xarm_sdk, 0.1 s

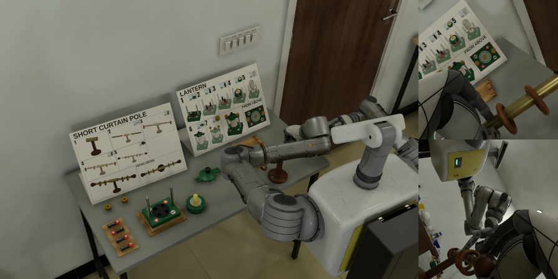R 560 -333 130, 17 91 -37, -43 41 80, 33, tips 14 23 134, 26 71 135, 7 74 135, -11 43 69. L 550 -173 135, 0 0 -100, -100 -9 0, 4, tips 16 -36 134, 17 -64 136, 7 -49 68, -11 -47 60. Base. Camera -489 763 1441, 65 -34 -68, -45 -89 1
right.set_servo_cartesian([559.6, -333.3, 130.3, 114.8, 27.8, -178.5])
right.set_gripper_position(274)
right.move_thumb(14.0, 22.9, 134.1)
right.move_index(25.7, 71.2, 135.4)
right.move_middle(6.7, 74.0, 135.3)
right.move_ring(-10.7, 43.4, 69.3)
left.set_servo_cartesian([550.2, -172.8, 134.9, -179.9, -0.2, -84.6])
left.set_gripper_position(36)
left.move_thumb(16.1, -35.6, 133.9)
left.move_index(17.4, -63.6, 135.6)
left.move_middle(6.7, -48.7, 68.0)
left.move_ring(-10.7, -47.0, 60.0)
base.move(0.0, 0.0, 0.0)

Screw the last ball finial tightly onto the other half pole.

right.set_servo_cartesian([560.8, -332.9, 132.0, 116.8, -1.9, -178.0])
right.set_gripper_position(145)
right.move_thumb(15.3, 39.9, 130.6)
right.move_index(24.7, 62.6, 133.3)
right.move_middle(6.7, 63.9, 132.3)
right.move_ring(-10.7, 43.4, 66.4)
left.set_servo_cartesian([550.2, -171.2, 134.6, -179.9, -0.1, -84.7])
left.set_gripper_position(0)
left.move_thumb(22.1, -68.5, 119.9)
left.move_index(23.2, -31.8, 120.2)
left.move_middle(6.6, -48.7, 67.9)
left.move_ring(-10.6, -46.3, 60.3)
